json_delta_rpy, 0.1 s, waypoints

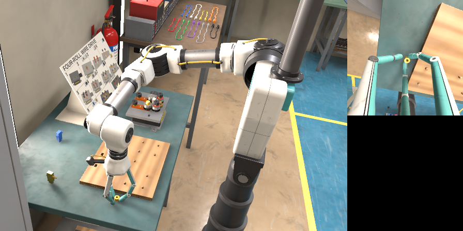R 390 163 14, 0 0 -100, -14 -99 0, 19, tips 0 -15 199, 14 8 200, -14 8 200. Camera 86 879 918, 17 -80 -57, -95 -29 12

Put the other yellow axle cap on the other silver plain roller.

{"arm": {"position": {"x": -0.6, "y": 0.4, "z": 3.2}, "rotation": {"roll": 0.1, "pitch": -0.2, "yaw": -0.3}, "grip": 0.10, "thumb": {"thumb_x": 0.0, "thumb_y": -0.2, "thumb_z": 0.4}, "index": {"index_x": -2.0, "index_y": -0.4, "index_z": -0.5}, "middle": {"middle_x": 2.8, "middle_y": -0.4, "middle_z": -0.3}}}
